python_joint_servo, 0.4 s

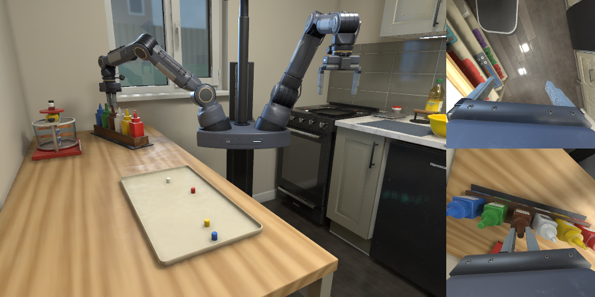R joints 71 30 -59 68 37 78 -102, -55 -705 185, 0 0 -100, 39 92 0, 21. L joints 0 10 -1 86 -20 83 1, 431 308 305, 0 0 -100, 0 100 0, 110. Torso joints 581. Base. Camera 1427 -101 395, -96 0 -29, 0 100 0
right.servo_j([1.236, 0.523, -1.028, 1.188, 0.641, 1.366, -1.775])
right.gripper.move(0.021)
left.servo_j([0.006, 0.180, -0.013, 1.507, -0.350, 1.456, 0.022])
left.gripper.move(0.110)
torso.move(0.581)
base.move(0.000, 0.000, 0.000)

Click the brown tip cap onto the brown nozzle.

right.servo_j([1.242, 0.501, -1.032, 1.147, 0.623, 1.416, -1.758])
